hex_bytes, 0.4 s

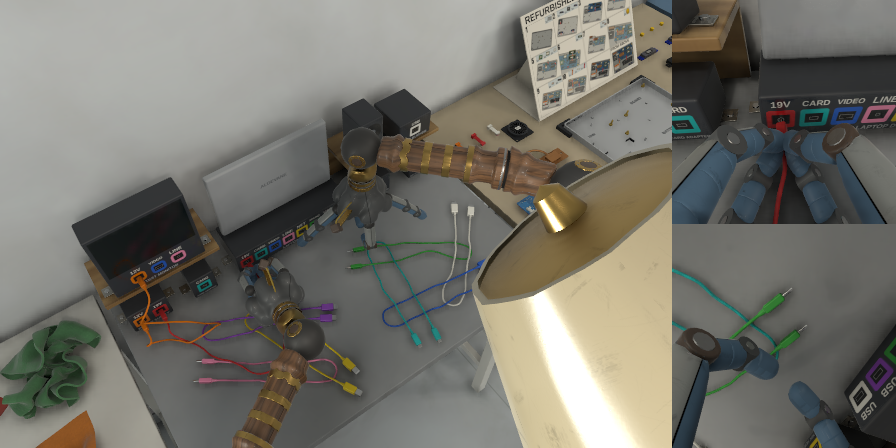R 9 1113 816, 0 100 0, -24 0 97, 21, tips 0 -20 163, 146 0 157, 0 20 163, -146 0 157. L -243 1144 729, -46 39 80, 48 -65 59, 2, tips 0 10 176, 10 0 177, 1 -12 178, -12 2 177. Base. Camera 1184, -4 80 60, 100 5 0

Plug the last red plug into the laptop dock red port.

800800800800800800E3F80080080080080080080080080080080080081D81F862800800800FFF800800800800800800800800800800800800800800800
